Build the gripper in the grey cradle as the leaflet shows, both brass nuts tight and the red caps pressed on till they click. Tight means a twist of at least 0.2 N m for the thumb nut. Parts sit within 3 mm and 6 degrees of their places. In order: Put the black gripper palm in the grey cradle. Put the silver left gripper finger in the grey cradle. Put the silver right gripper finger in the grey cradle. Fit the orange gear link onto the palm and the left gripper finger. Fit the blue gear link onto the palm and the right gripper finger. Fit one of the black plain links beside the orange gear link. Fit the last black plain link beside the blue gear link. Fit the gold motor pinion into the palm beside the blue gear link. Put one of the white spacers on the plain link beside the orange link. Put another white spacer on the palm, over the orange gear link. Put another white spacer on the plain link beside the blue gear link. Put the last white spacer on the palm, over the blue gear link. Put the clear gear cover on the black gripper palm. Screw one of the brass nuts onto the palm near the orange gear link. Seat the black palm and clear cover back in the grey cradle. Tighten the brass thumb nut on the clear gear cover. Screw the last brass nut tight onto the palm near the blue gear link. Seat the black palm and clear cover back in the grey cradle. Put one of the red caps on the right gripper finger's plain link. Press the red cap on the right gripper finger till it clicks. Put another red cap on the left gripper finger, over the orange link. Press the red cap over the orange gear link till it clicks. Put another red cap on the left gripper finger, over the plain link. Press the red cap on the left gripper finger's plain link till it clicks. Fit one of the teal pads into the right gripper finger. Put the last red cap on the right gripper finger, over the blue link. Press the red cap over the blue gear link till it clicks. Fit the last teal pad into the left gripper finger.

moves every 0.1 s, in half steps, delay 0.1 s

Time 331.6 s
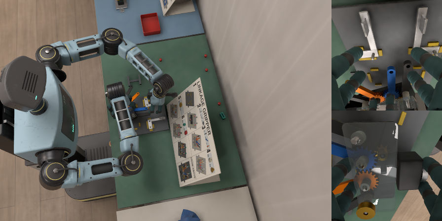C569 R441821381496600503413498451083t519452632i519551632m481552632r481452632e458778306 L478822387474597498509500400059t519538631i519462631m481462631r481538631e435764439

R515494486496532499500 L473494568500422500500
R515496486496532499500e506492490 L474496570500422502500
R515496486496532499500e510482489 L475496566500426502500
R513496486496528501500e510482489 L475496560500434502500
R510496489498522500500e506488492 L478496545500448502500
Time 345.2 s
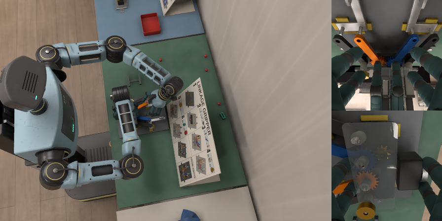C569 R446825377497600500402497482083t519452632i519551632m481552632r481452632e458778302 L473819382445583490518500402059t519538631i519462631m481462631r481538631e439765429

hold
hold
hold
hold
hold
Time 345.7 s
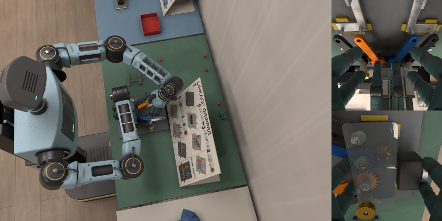C569 R446825377497600500402497482083t519452632i519551632m481552632r481452632e458778302 L473819382445583490518500402059t519538631i519462631m481462631r481538631e439765429

hold
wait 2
R498498499t500525500r499536496
R496500499
R496502499
hold
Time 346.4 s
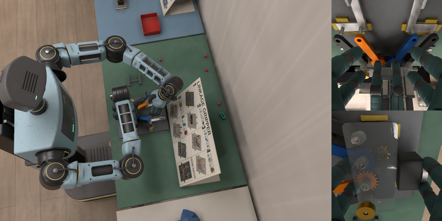C569 R446825377497600500402497482083t519452632i519551632m481552632r481452632e458778302 L473819382445583490518500402059t519538631i519462631m481462631r481538631e439765429

R498500499
R500500498
R500500498
R500500498
hold
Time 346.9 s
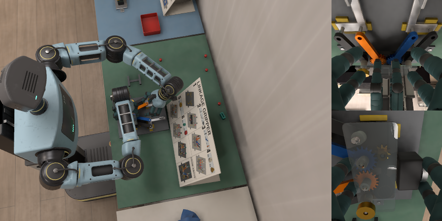C569 R446826377497600500402497482083t519452632i519551632m481552632r481452632e458778302 L473819382445583490518500402059t519538631i519462631m481462631r481538631e439765429

R498498499
R498498499
R498500499
R498500499
R498500499
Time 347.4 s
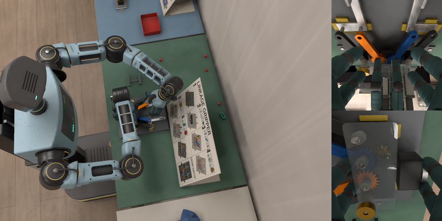C569 R446827377497600500402497482083t519452632i519551632m481552632r481452632e458778302 L473819382445583490518500402059t519538631i519462631m481462631r481538631e439765429

R498500499
R498500499
R498500499
hold
hold
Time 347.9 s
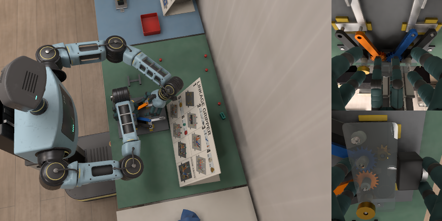C569 R446828377497600500402497482083t519452632i519551632m481552632r481452632e458779302 L473819382445583490518500402059t519538631i519462631m481462631r481538631e439765429

hold
hold
hold
hold
hold
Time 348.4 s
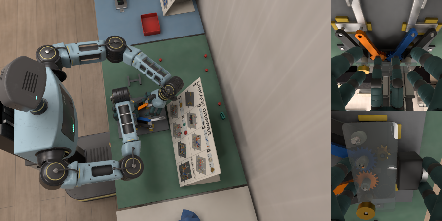C569 R446828377497600500402497482083t519452632i519551632m481552632r481452632e458779302 L473819382445583490518500402059t519538631i519462631m481462631r481538631e439765429

hold
hold
hold
hold
hold
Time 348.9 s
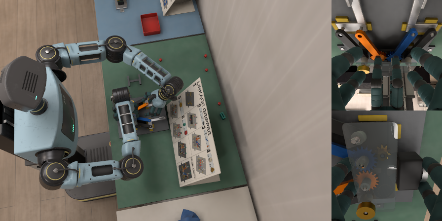C569 R446828377497600500402497482083t519452632i519551632m481552632r481452632e458779302 L473819382445583490518500402059t519538631i519462631m481462631r481538631e439765429

R498496500500502498500
hold
R500496500498502499500
R500498500
hold
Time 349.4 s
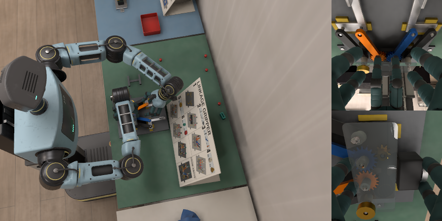C569 R446828378497600500402497483083t519452632i519551632m481552632r481452632e458779302 L473819382445583490518500402059t519538631i519462631m481462631r481538631e439765429

R498500499
R498500499
hold
hold
hold
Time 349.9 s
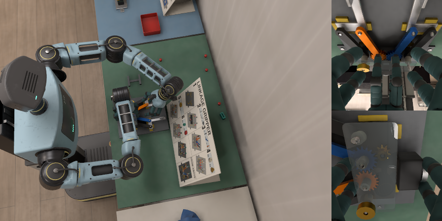C569 R446829378497600499401497483083t519452632i519552632m481552632r481452632e458779303 L473819382445583490518500402059t519538631i519462631m481462631r481538631e439765429

hold
hold
hold
hold
hold
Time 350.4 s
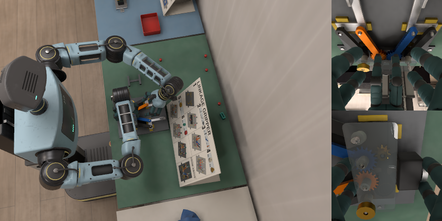C569 R446829378497600499401497483083t519452632i519552632m481552632r481452632e458779303 L473819382445583490518500402059t519538631i519462631m481462631r481538631e439765429

hold
hold
hold
R498496499
hold
